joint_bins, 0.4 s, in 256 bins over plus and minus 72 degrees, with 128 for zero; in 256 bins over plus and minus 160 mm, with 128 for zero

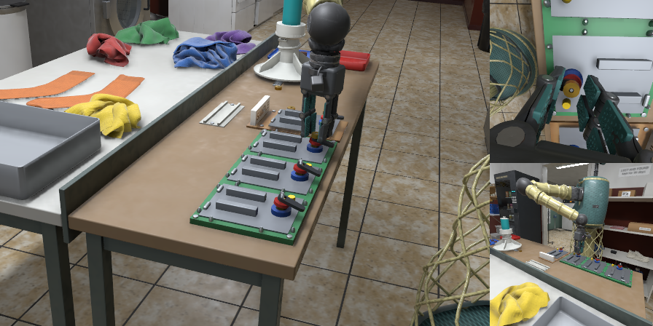R joints 89 51 61 124 -108 -67 38, 550 -190 65, -1 0 -100, 63 -78 0, 29. Torso joints 774. Camera 1073 864 515, -29 -86 -42, -95 30 5

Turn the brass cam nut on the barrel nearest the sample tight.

134 126 120 128 130 133 49 66 128
